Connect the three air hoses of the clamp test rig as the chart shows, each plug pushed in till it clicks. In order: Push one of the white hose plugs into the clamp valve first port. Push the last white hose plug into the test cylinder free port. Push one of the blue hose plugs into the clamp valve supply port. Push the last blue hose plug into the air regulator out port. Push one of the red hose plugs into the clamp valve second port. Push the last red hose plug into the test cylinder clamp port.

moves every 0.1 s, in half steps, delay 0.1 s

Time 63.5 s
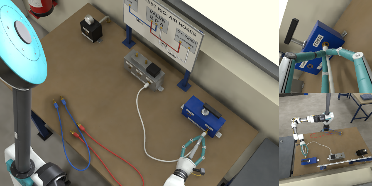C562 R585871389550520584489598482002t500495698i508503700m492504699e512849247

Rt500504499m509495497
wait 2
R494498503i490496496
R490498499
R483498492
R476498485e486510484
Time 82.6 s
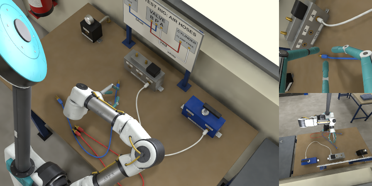C562 R487860439550565556456576452034t500477699i520512700m480512699e519793347

R496496500
hold
hold
hold
hold
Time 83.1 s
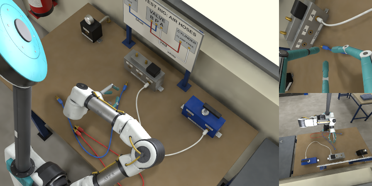C562 R486860439550565556456576452034t500477699i520512700m480512699e519793347

hold
hold
hold
hold
hold
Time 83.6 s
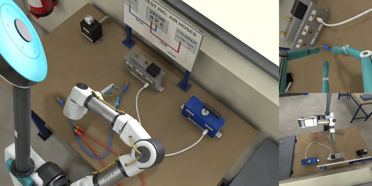C562 R486860439550565556456576452034t500477699i520512700m480512699e519793347

hold
hold
hold
R502504502500492500500
R507510505500486500500
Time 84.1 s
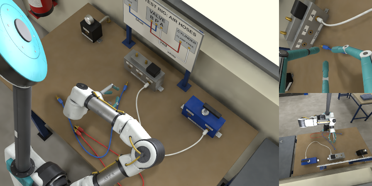C562 R486860439550565557457576451034t500477699i520512700m480512699e519793346

R517524510498472500500
R524534515498462500500
R532540518500454500500
R532542518500452500500
R528534516500458498500e545564425
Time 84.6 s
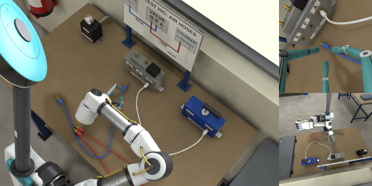C562 R491867443534566567470575441034t500477699i520512700m480512699e530805334

R519524512502468498500
R509512507
hold
hold
hold
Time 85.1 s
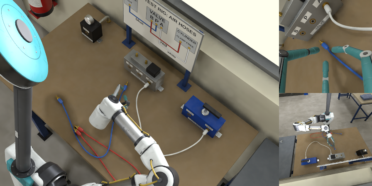C562 R493871445525565572479576438034t500477699i520512700m480512699e533810328

hold
R499502508t500504500i496498500m503498501
R502508516498500500500
R504518531t500500501i499499500m500499500
R509526541t500504499i494496498m506496498
R509530543500500502500t500501500i500499500m501499500
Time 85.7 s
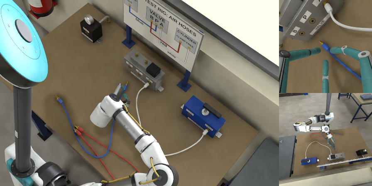C562 R494873449525566571479575437026t500480700i516509699m483510699e533811331

R509532537
R505532527i502502501
R502530516t500503500i498499500m502499500e503514512
R499524508t500505500i495498500m505498500
R500516504t500505500m505498500
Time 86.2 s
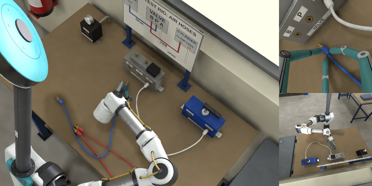C562 R496880454524566571478575437019t500485699i514508699m486508700e534815336

R498512502t500505500i496498500m504497500
R498512502t500505500i496497500m504497500
R498512500t500505500i496497500m504497500
R498512500t500500499i500501500m505498500
R498512500t500501499i500501499m505498499
